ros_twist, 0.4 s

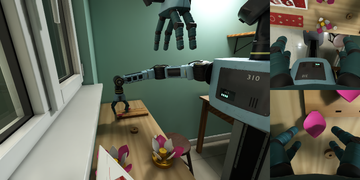R 503 -502 91, 0 0 -100, -100 7 0, 67, tips 19 -42 131, 19 41 131, -19 41 131, -19 -41 131. L 411 -28 512, 0 0 -100, 0 -100 0, 112, tips 19 66 131, 19 -66 131, -19 -66 131, -19 66 131. Base. Camera 631 314 498, -27 -92 -30, -96 29 -3

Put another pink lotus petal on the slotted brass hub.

right_twist: {linear: {x: 0.002, y: -0.001, z: -0.068}, angular: {x: 0.00, y: 0.00, z: 0.00}}
right_gripper: {position: 0.067}
right_thumb: {thumb_x: 0.000, thumb_y: 0.000, thumb_z: 0.000}
right_index: {index_x: 0.000, index_y: 0.000, index_z: 0.000}
right_middle: {middle_x: 0.000, middle_y: 0.000, middle_z: 0.000}
right_ring: {ring_x: 0.000, ring_y: 0.000, ring_z: 0.000}
left_twist: {linear: {x: 0.000, y: 0.000, z: 0.000}, angular: {x: 0.00, y: 0.00, z: 0.00}}
left_gripper: {position: 0.112}
left_thumb: {thumb_x: 0.000, thumb_y: 0.000, thumb_z: 0.000}
left_index: {index_x: 0.000, index_y: 0.000, index_z: 0.000}
left_middle: {middle_x: 0.000, middle_y: 0.000, middle_z: 0.000}
left_ring: {ring_x: 0.000, ring_y: 0.000, ring_z: 0.000}
cmd_vel: {linear: {x: 0.000, y: 0.000}, angular: {z: 0.000}}
